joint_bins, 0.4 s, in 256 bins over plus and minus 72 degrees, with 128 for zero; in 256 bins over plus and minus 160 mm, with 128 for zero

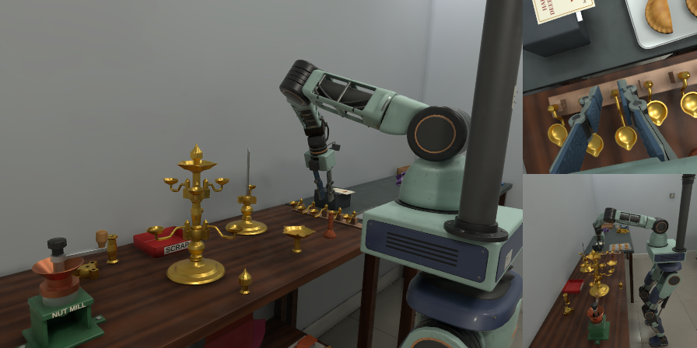R joints -6 71 -63 82 55 48 29, 537 -391 93, 1 -37 -93, -100 0 -1, 28. Torso joints 398. Base. Camera -216 786 413, 67 -72 -18, -73 -68 3

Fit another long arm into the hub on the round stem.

129 130 131 129 130 124 127 51 128 128 128 128
